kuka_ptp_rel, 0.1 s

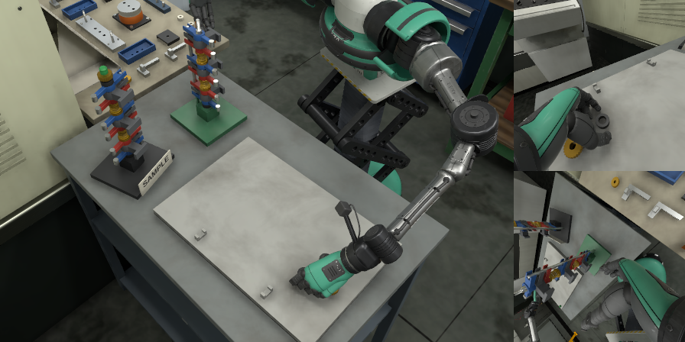R joints 1 76 29 119 121 -81 105, 403 -236 247, -2 99 -17, 40 -15 -90, 96, tips 15 -12 123, 21 106 124, 4 106 125, -13 107 122, -28 104 102. L joints 106 78 -116 68 138 -43 -18, 555 500 35, 4 -47 -88, -99 -11 1, 30, tips 15 -16 124, 15 -77 126, 7 -44 74, -10 -40 66, -21 -40 59. Torso joints 232. Base. Camera 918 925 1079, -31 -55 -77, -86 50 -1

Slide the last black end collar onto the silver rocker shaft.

R: PTP_REL {A1 -0.01, A2 -0.05, A3 0.05, A4 0.01, A5 -0.02, A6 -0.04, A7 0.01}
L: PTP_REL {A1 0.03, A2 0.04, A3 0.00, A4 0.06, A5 -0.05, A6 0.01, A7 0.03}
L: GRIP(22.0)
L: SET_index({index_x -0.1, index_y 1.2, index_z 0.0})
